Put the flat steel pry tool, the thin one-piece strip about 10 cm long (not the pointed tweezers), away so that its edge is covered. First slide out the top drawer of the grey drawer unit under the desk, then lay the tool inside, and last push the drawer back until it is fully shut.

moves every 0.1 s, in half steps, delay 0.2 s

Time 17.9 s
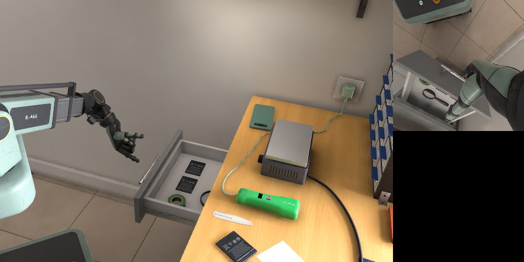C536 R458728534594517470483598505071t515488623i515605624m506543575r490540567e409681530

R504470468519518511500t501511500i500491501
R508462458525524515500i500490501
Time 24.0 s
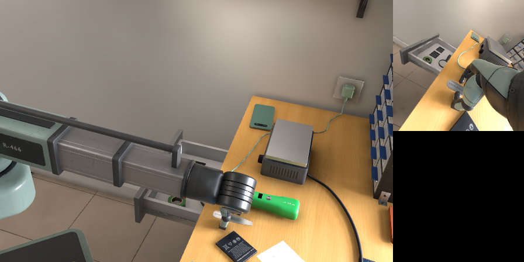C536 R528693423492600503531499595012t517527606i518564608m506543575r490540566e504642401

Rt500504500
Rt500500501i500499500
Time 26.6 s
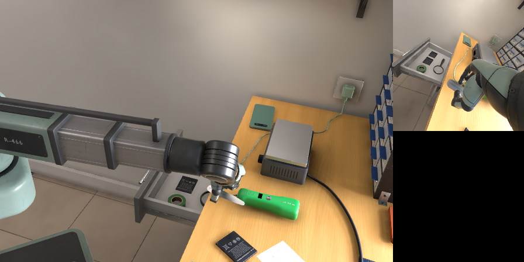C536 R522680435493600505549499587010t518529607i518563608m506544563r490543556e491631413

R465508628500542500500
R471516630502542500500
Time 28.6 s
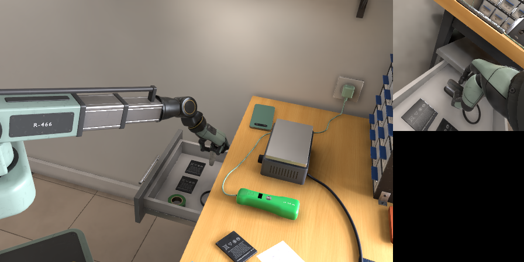C536 R527734535502600508598500482010t518529607i518563608m506544563r490543556e479674516

R510594538502518500500
R507576524500512500500t498503498
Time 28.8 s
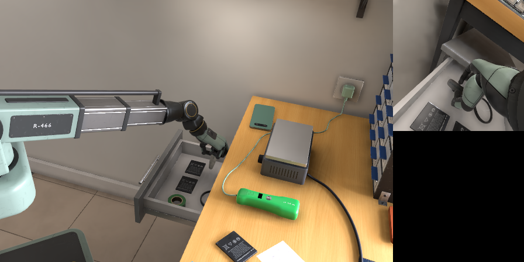C536 R528741539502600508597500477010t518529607i518563608m506544563r490543556e481683523

R505556514500508500500
R505544510
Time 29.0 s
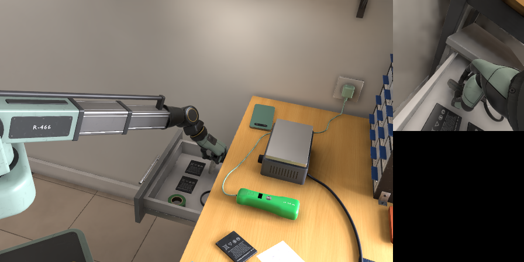C536 R529749542503600509596500472010t518529607i518563608m506544563r490543556e482690527

R502538506500504500500
R502536504
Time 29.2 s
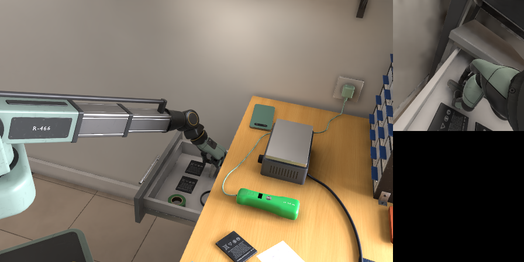C536 R529753543503600508596500471009t517529607i518563608m506544563r490543556e482693528

R502524502
hold
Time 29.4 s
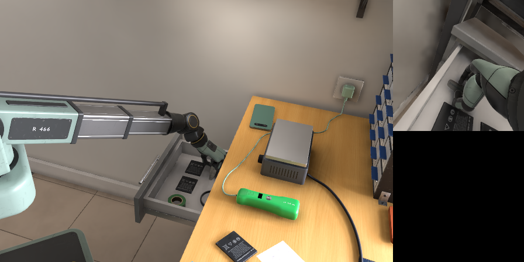C536 R529756543503600508595500470009t516529607i518563608m506544563r490543556e483697529

hold
hold
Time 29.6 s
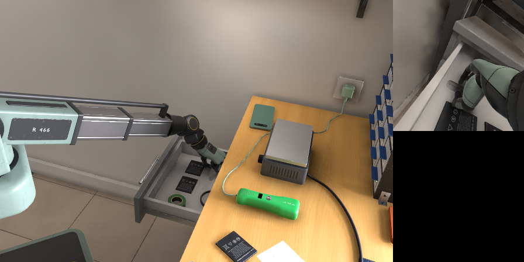C536 R530758543503600508595500470009t516529607i518563608m506544563r490543556e483698529

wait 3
R500500498
hold
hold
Rt500501499i500497499
Rt499500500i500499500
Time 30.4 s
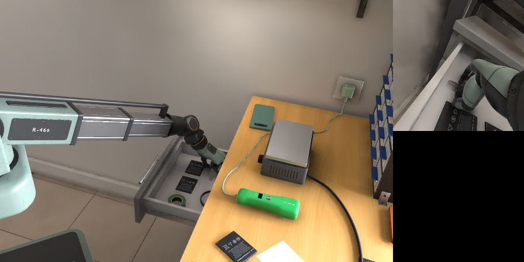C536 R530758543503600508595500470010t516529607i518563608m506544563r490543556e483698529

Rt500499500i500501500
hold
Rt500498500i500502500
Rt500498500i500502500
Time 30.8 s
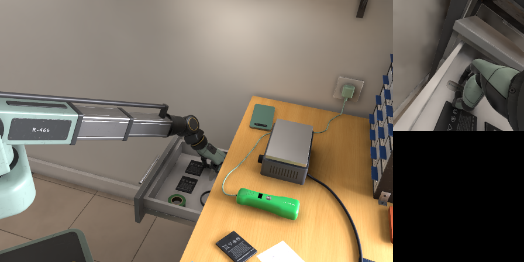C536 R530758543503600508595500470010t516529607i518564608m506544563r490543556e483698529

Rt499494502i499507500m500500501
Rt500494501i499507500m500499505r500498504
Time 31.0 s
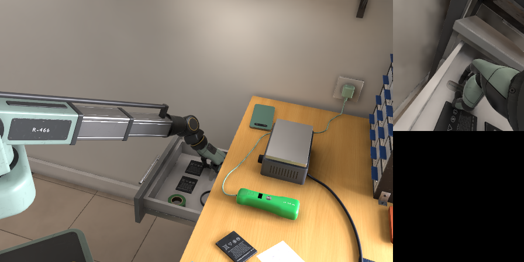C536 R530758543503600508595500470012t516528607i518565608m506544563r490543556e483698529

Rt500494500i499504500m500498507r500497506
Rt501496499m500499507r501497507
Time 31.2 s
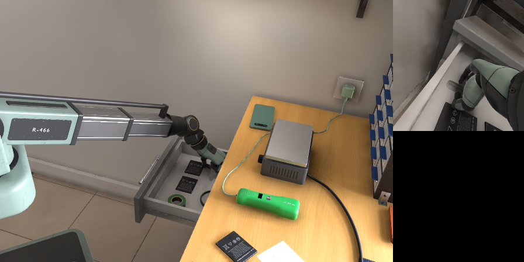C536 R530758543503600508595500470016t516526607i517568608m506544564r490543556e483698529

R498490500500502500500i500499500m500500506r500499506
R498470502t501500499i500499499m500501504r500500504
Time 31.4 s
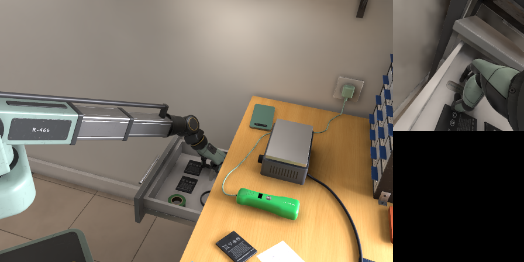C536 R530758543503600508595500470020t516521607i517571608m506543570r490540562e483698529

R494440502500502498500t500504499i500497498m500501501r500501501
R492410504498500496500t500506499i501495498m500500497r500501497
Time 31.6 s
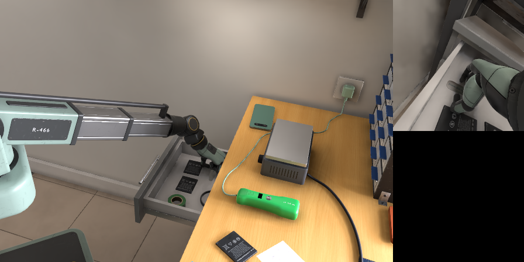C536 R529756543503600508595500469021t517521606i517570608m506543573r490540565e483696529

R484390509496502494500t500502501i500500501m500500501r500500501
R473380513496504492500t500500501i500500501
